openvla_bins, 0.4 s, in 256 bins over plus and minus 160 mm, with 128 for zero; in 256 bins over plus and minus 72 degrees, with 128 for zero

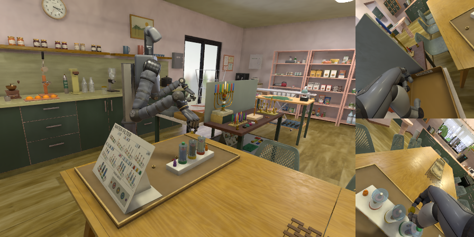R 88 74 1138, -3 96 27, 81 18 -55, 6, tips 15 32 124, 15 61 126, 7 45 62, -10 43 56, -22 42 51. L 126 -175 1932, -4 96 26, -92 -13 36, 28, tips 16 -17 107, 16 -77 108, 6 -44 74, -10 -40 66, -21 -39 59. Base. Camera 1361, 3 -96 -27

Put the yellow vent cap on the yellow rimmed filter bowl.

132 145 142 128 124 126 0 128 128 128 128 128 128 128 128 128 128 128 128 128 128 128 128 128 128 128 128 128 75 128 128 128 128 128 128 128 128 128 128 128 128 128 128 128 128 128 128
